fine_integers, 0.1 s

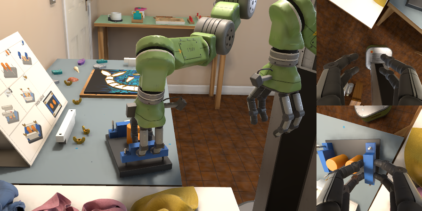R 593 0 75, -5 -23 -97, 22 95 -24, 17, tips 18 -16 145, 18 17 145, -18 17 146, -18 -16 146. L 348 174 156, 0 0 -100, 0 -100 0, 51, tips 18 34 147, 18 -34 147, -18 -34 147, -18 34 147. Base. Camera 951 615 500, -49 -77 -40, -85 53 3
59297,-22,7456,-3485,-30760,3723,1714,1813,-1621,14541,1842,1693,14541,-1842,1685,14589,-1842,-1640,14602,34773,17419,15599,31406,-1,-28,5147,1842,3381,14683,1842,-3366,14673,-1842,-3366,14673,-1842,3367,14673,0,0,0

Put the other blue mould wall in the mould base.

59308,44,6894,-3499,-30759,3787,237,1815,-126,13948,1842,-762,13286,-1842,-861,13328,-1842,499,13762,34768,17387,15608,31417,0,-15,5171,1842,3406,14686,1842,-3384,14712,-1842,-3384,14712,-1842,3385,14711,12,17,1
